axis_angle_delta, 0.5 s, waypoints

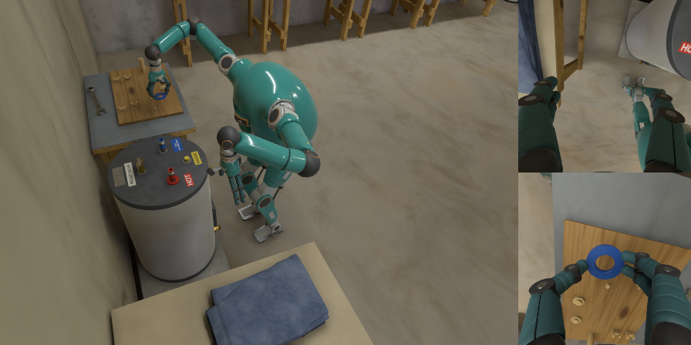R 415 -411 905, 1 0 -100, 99 13 1, 46, tips 0 -32 145, 12 31 146, -12 31 146. L 422 428 1027, -1 -1 -100, 1 -100 1, 126, tips 0 75 145, 12 -74 147, -12 -74 147. Base. Camera 780 1202 2001, -36 -58 -73, -87 50 3

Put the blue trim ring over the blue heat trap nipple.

right position: 6.6 18.6 0.0; rotation: 0.01 0.00 1.00 22.6; gripper: 3.1; thumb: 0.0 1.2 -0.3; index: 0.0 -1.1 -0.2; middle: 0.0 -1.0 -0.2
left position: 0.0 0.0 0.0
